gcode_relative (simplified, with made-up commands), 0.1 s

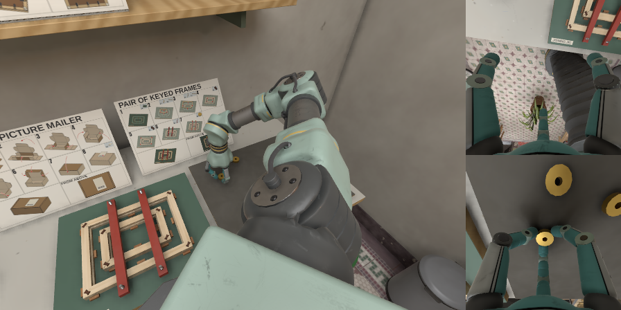R 331 -564 24, 0 -1 -100, -91 -41 1, 26, tips 0 -19 147, 20 12 147, -18 11 147. L 444 85 345, 0 0 -100, 0 -100 0, 142, tips 0 82 147, 71 -41 147, -71 -41 147. Base. Head -65 44. Camera 59 -77 684, 30 -65 -70, -91 -42 0

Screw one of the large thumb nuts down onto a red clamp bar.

T1 G91 G1 X0.0 Y0.0 Z0.0 A0.0 B0.0 C0.0 S11.5
T1 M100 (index) -0.8 -0.6 -1.2
T1 M100 (middle) 1.0 -0.5 -1.2
